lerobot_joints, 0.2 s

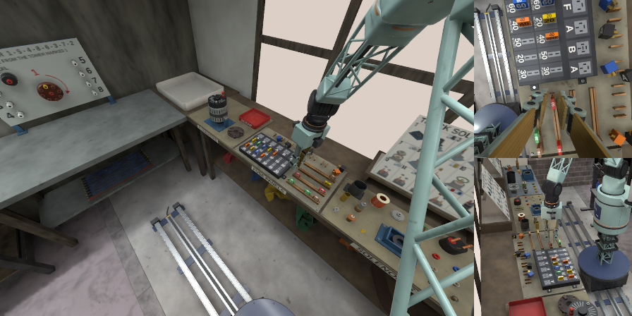R joints -36 39 109 1 31 -39, 625 438 73, 0 1 -100, 96 -28 0, 22. Torso joints 155. Base. Camera 35 266 711, 47 48 -74, 71 -70 0
{"j1.pos": -36.1, "j2.pos": 39.3, "j3.pos": 108.6, "j4.pos": 1.0, "j5.pos": 31.5, "j6.pos": -38.6, "grip.pos": 13, "t1.pos": 154.7, "forward.pos": 0.0, "left.pos": 0.0, "turn_left.pos": 0.0}

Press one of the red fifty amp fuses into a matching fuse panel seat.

{"j1.pos": -35.0, "j2.pos": 39.2, "j3.pos": 110.4, "j4.pos": -0.1, "j5.pos": 30.3, "j6.pos": -51.0, "grip.pos": 13, "t1.pos": 154.7, "forward.pos": 0.0, "left.pos": -0.2, "turn_left.pos": 0.0}
